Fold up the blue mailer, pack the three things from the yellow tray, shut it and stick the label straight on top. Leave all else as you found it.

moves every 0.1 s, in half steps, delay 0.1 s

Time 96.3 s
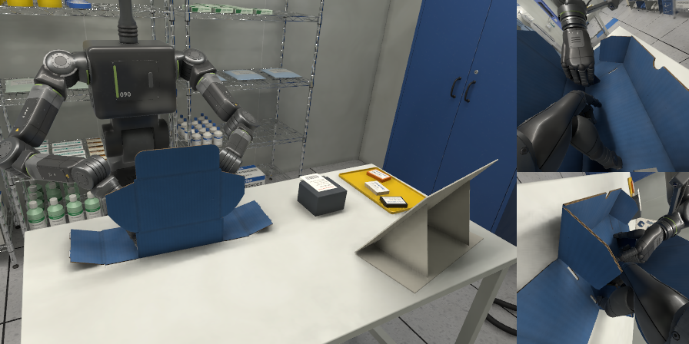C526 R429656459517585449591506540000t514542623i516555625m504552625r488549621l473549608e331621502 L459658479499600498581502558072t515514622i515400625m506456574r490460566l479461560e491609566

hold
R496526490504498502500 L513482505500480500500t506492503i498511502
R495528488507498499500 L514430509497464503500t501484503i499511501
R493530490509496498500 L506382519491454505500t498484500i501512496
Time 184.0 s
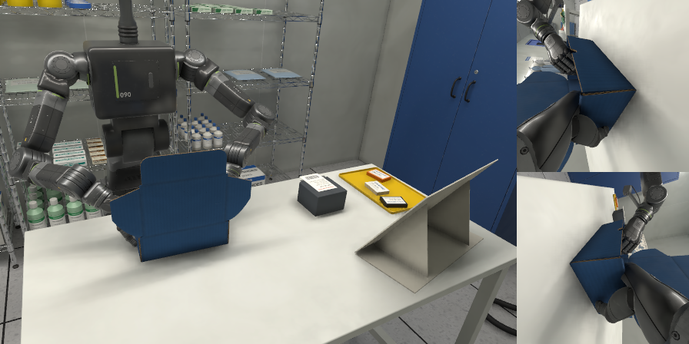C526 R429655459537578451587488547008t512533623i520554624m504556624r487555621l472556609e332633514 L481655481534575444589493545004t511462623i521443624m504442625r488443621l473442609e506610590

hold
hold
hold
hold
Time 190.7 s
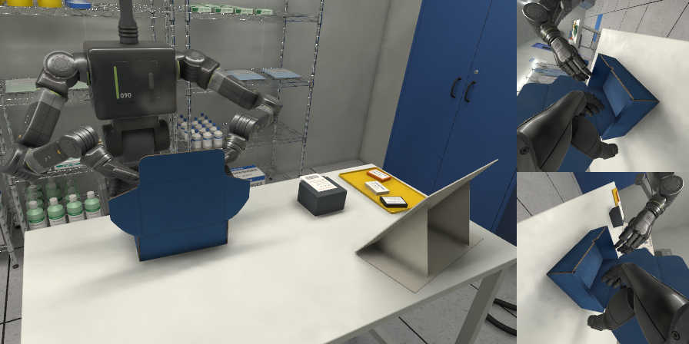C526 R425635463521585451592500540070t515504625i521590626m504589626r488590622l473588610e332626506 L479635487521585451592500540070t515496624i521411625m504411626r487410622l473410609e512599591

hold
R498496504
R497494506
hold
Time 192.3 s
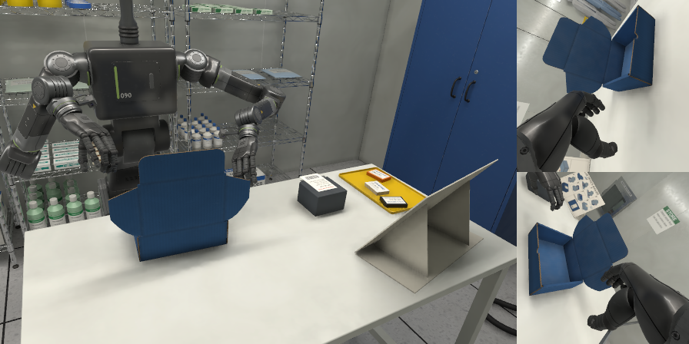C526 R405604464511594468592478467071t515504625i521590626m504589626r488590622l473591609e330623504 L500634510535587466540519590067t515494624i521412625m504412625r487411622l473409609e517599624

R402504500523552484500e455514528 L567494574492430518500
R412510499520546490500e435502524 L567496574493430520500
R425512498516532494500e435494521 L567494574495432518500
R439510498510520496500e438490521 L567496574495430518500
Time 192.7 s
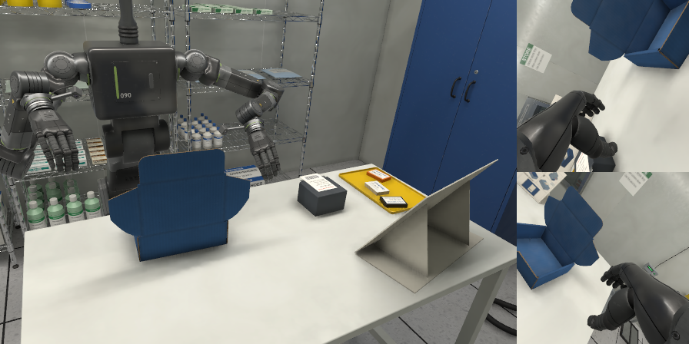C526 R386604464512597480570477432071t515504625i521590626m504589626r488590622l473591609e321626509 L513633525537590478494526596067t515494624i521412625m504412625r487411622l473409609e516596636

R465506500e458494514 L567498571495432518500
L569498573495432518500
L569498573495434518500
L567500571494434517500
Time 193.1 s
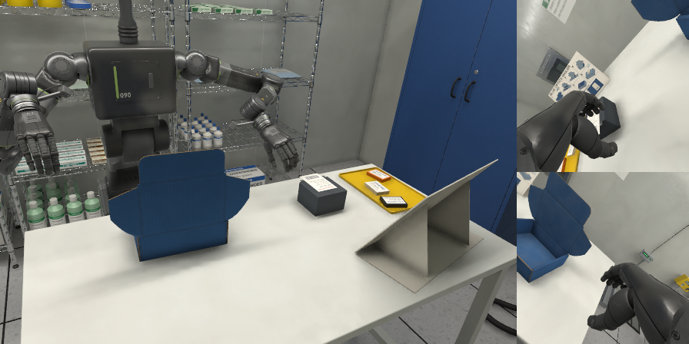C526 R376605465513598484560480423071t515504625i521590626m504589626r488590622l473591609e312624512 L528632541532595491444526578067t515494624i521412625m504412625r487411622l473409609e516590642

L566500570494434517500
L563500567496438517500
L562498565496438517500
L558498564495442515500
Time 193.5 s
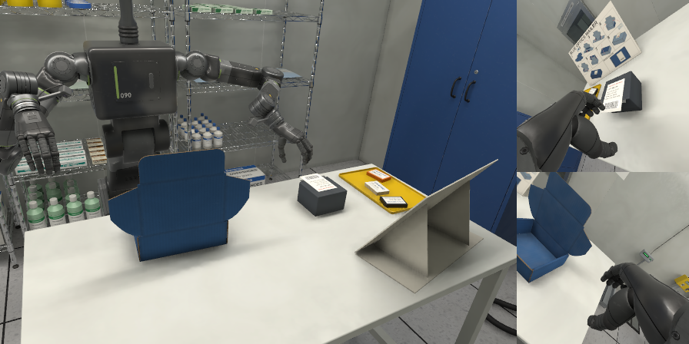C526 R376605464512598484560480423071t515504625i521590626m504589626r488590622l473591609e312624512 L540632555522598499413520545067t515494624i521412625m504412625r487411622l473409609e516584646

L556500562495444515500
L556500562496446514500
L552500558495448513500
L548500553497452511500
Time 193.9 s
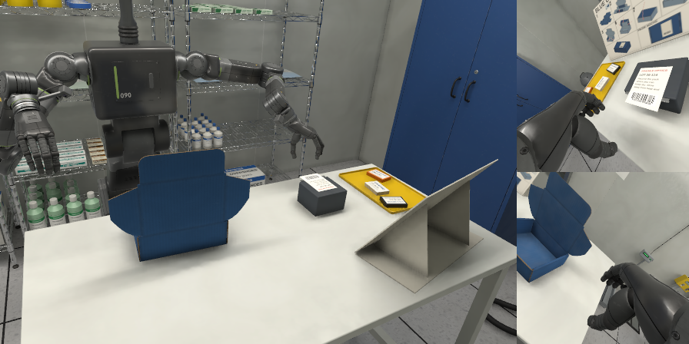C526 R376605464512598484561480423071t515504625i521590626m504589626r488590622l473591609e312624512 L552633568511599502401511508067t515494624i521412625m504412625r487411622l473409609e516580648

L546500550497454511500
L543500547497458511500
L539502543497468508500
L535504538498478504500
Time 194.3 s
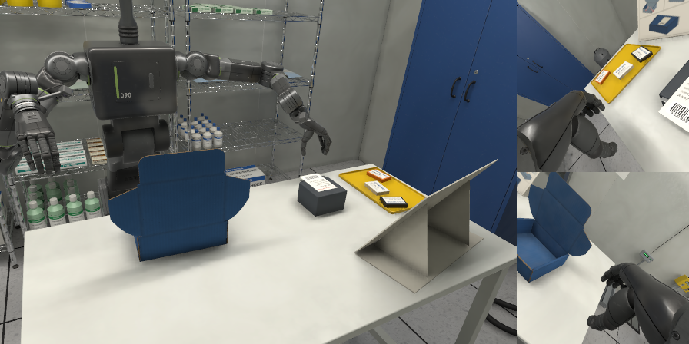C526 R376605464512598484561480423071t515504625i521590626m504589626r488590622l473591609e312624512 L561633578502600501403503477067t515494624i521412625m504412625r487411622l473409609e516579649

L531504534
L524504529500496500500
L513502518
hold
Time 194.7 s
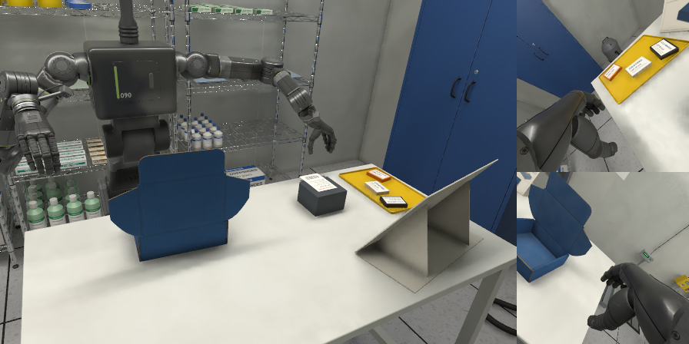C526 R376605465512598484561480423071t515504625i521590626m504589626r488590622l473591609e312624512 L567634585500600500406500467067t515494624i521412625m504412625r487411622l473409609e516575650

L500498500
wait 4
R497500497 L497498497
R496502496
hold
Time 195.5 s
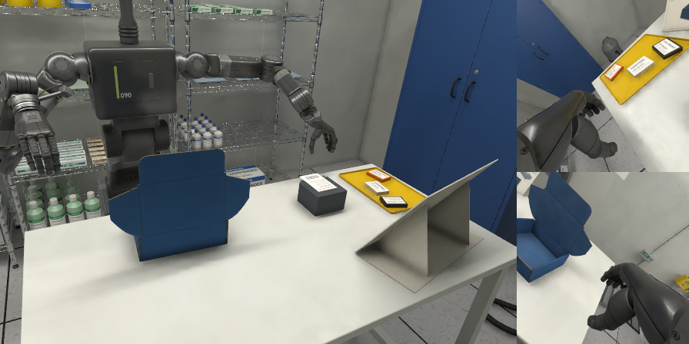C526 R376605464512598484561480423071t515504625i521590626m504589626r488590622l473591609e312624512 L568635586500600500406500467067t515494624i521412625m504412625r487411622l473409609e515574651

R499500499
hold
L499498499
B503502500
B511507500
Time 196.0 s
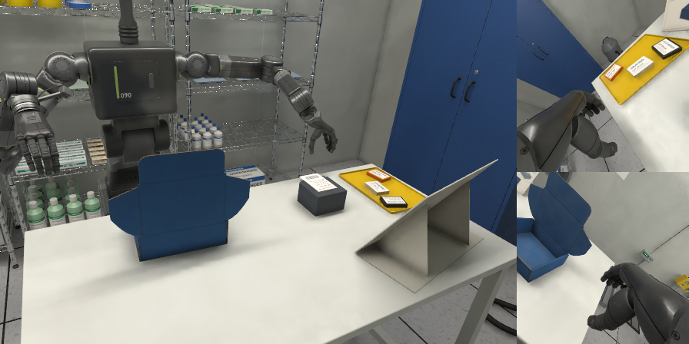C526 R376606464512598484561480423071t515504625i521590626m504589626r488590622l473591609e312624512 L568635586500600500406500467067t515494624i521412625m504412625r487411622l473409609e515574651

R500500497 B522514500
B534522500
B543528500
B550533501
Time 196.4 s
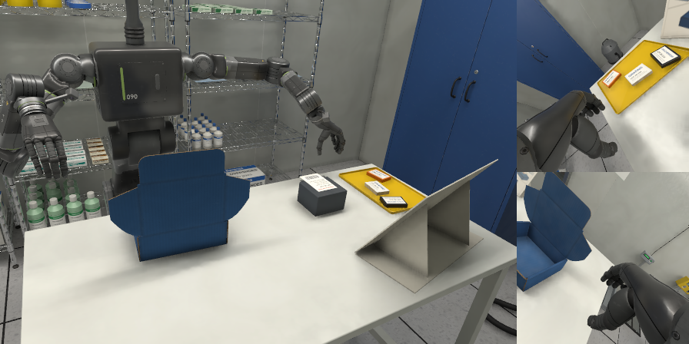C526 R385606459513598484560479423071t515504625i521590626m504589626r488590622l473591609e320624507 L577634580501600500406501467067t515494624i521412625m504412625r487411622l473409609e524575646

B555536501
B555537501
B554536500
B548532500
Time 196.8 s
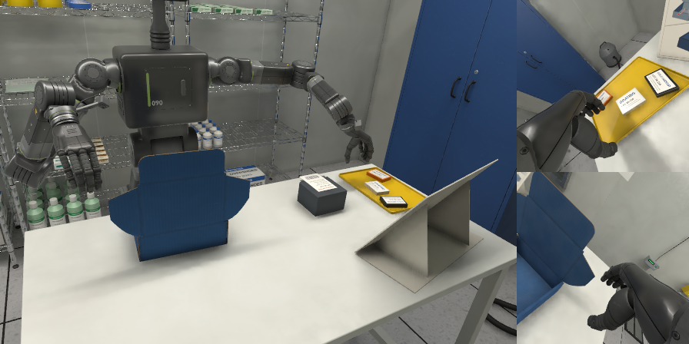C526 R410606446512598484561480423071t515504625i521590626m504589626r488590622l473591609e343624495 L602635568500600500406500467067t515494624i521412625m504412625r487411622l473409609e546574634

B541526500
B532521501
B520513500
hold
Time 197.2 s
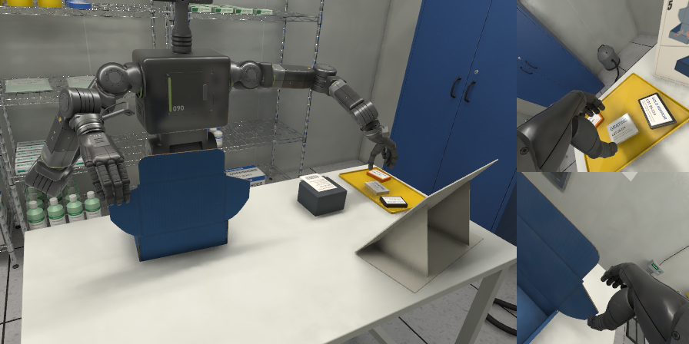C526 R427606436512598484561480423071t515504625i521590626m504589626r488590622l473591609e361624485 L619635559500600501406500467067t515494624i521412625m504412625r487411622l473409609e564574625

hold
hold
hold
hold
